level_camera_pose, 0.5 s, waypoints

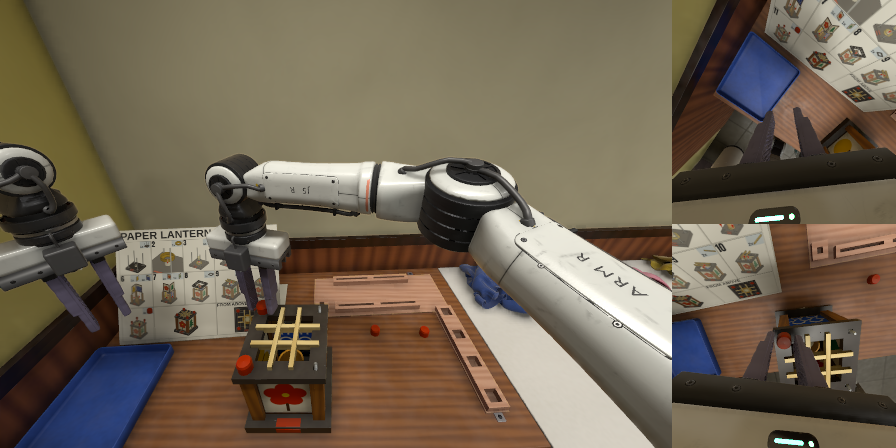R -146 378 338, 0 100 0, 97 0 -25, 32. L -396 348 287, 0 100 -1, 66 0 76, 32. Base. Camera 1375, 0 50 87, 100 0 0
R463595334500600500597500475032 L401587322500600499566500576032 B500500500

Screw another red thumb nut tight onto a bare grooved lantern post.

R463594334500600500582500558029
